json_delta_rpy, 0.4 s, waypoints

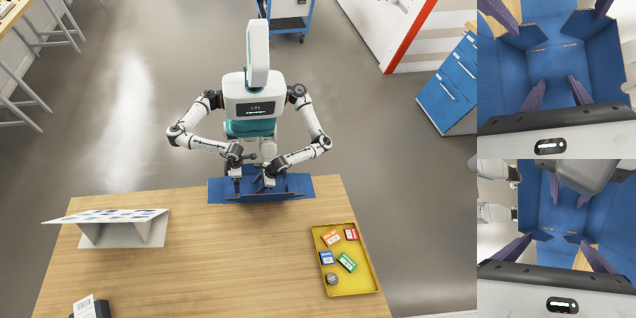R 451 -126 898, -3 0 -100, 100 -2 -3, 128. L 471 -25 818, -1 -38 -93, -100 3 0, 60. Base. Camera 1017 -133 1960, -54 2 -84, 7 100 -2

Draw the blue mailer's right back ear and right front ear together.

{"right": {"position": {"x": 6.0, "y": 0.1, "z": -13.4}, "rotation": {"roll": 0.0, "pitch": -1.0, "yaw": 0.0}, "grip": 0.71}, "left": {"position": {"x": 0.0, "y": 0.6, "z": -12.9}, "rotation": {"roll": 0.6, "pitch": 0.3, "yaw": 0.3}}, "base": {"forward": -0.1, "left": 0.1, "turn_left": 0.0}}
